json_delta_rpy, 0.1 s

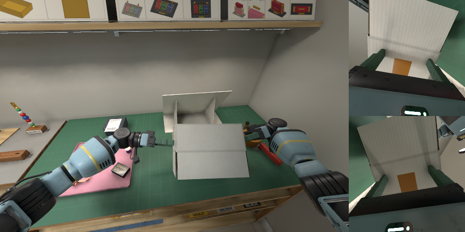R 500 -304 183, -21 97 -12, -59 -3 80, 108. L 500 -10 180, -11 -99 -12, 58 3 -81, 110. Base. Camera 135 -5 626, 78 -4 -62, -6 -100 0

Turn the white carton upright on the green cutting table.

{"right": {"position": {"x": -1.5, "y": -0.5, "z": -1.5}, "rotation": {"roll": 0.3, "pitch": 3.6, "yaw": -0.9}}, "left": {"position": {"x": -1.3, "y": -0.7, "z": -1.8}, "rotation": {"roll": -0.5, "pitch": 3.5, "yaw": 0.8}}}
